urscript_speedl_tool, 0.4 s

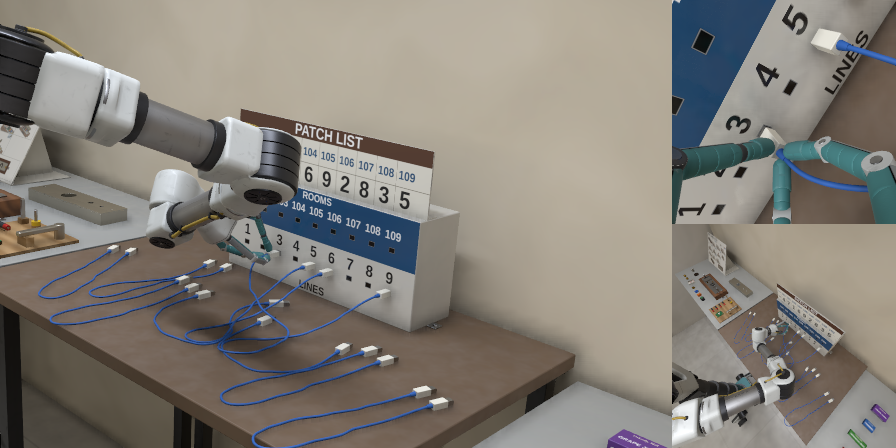R -112 577 1740, 55 57 61, -38 82 -43, 8, tips 0 -16 200, 6 3 200, -8 2 200. Base. Camera 646, 2 28 96, 100 -7 0

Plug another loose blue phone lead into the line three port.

speedl(in_tool([0.001, -0.008, 0.007, 0.00, 0.00, 0.00]), a=5)
rq_move(247)
set_thumb([0.000, 0.000, 0.000])
set_index([0.000, 0.000, 0.000])
set_middle([0.005, -0.001, -0.001])
set_base([0.000, 0.000, 0.000])
